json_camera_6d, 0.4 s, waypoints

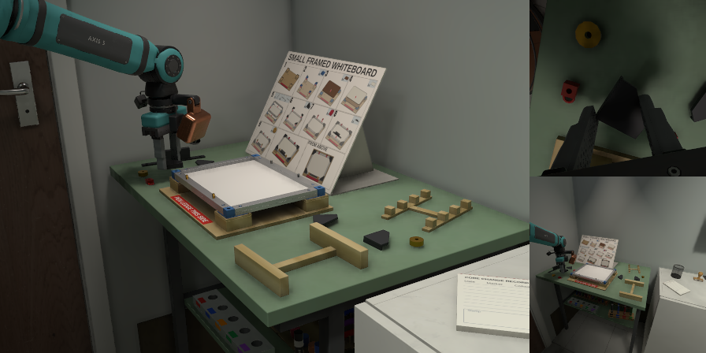R -222 -35 1453, 4 95 31, 49 -29 82, 42. Base. Camera 1258, -5 -95 -32
{"arm": {"position": [-0.222, -0.035, 1.453], "rotation": [-0.870, -0.119, 0.479, 0.491, -0.294, 0.820], "gripper": 0.042}, "base": [0.000, 0.000, 0.000]}

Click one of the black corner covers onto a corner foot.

{"arm": {"position": [-0.150, -0.034, 1.295], "rotation": [-0.915, -0.087, 0.393, 0.400, -0.308, 0.863], "gripper": 0.032}, "base": [0.000, 0.000, 0.000]}
